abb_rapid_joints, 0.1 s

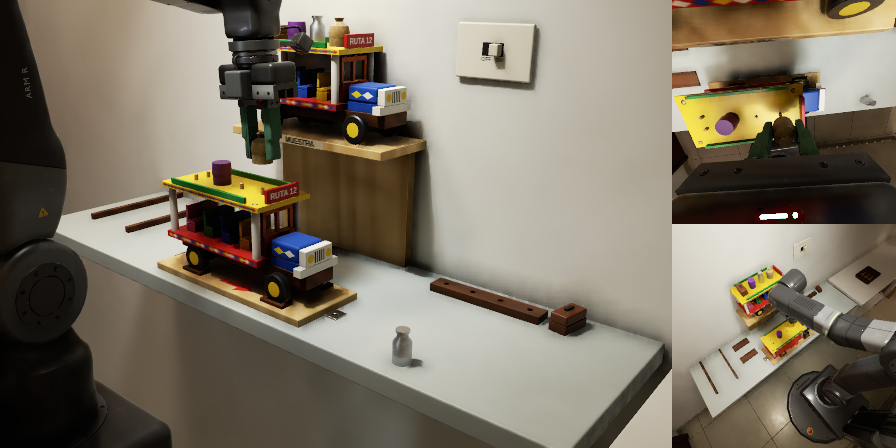R joints -7 7 93 -5 80 10, 416 -38 1013, -1 -8 -100, -2 -100 8, 31. Torso joints 334. Base. Camera -253 -732 1222, 73 61 -32, 64 -77 1
MoveAbsJ [-7.5,7.4,93.4,-4.8,80.3,9.5], vmax, fine, tool0;
g_MoveTo 31.3;
Set_torso [333.6];
Set_base [0.0,0.0,0.0];

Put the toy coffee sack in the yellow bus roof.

MoveAbsJ [-7.6,7.8,94.5,-4.8,78.7,9.8], vmax, fine, tool0;
g_MoveTo 21.4;
Set_base [0.1,-0.1,0.0];
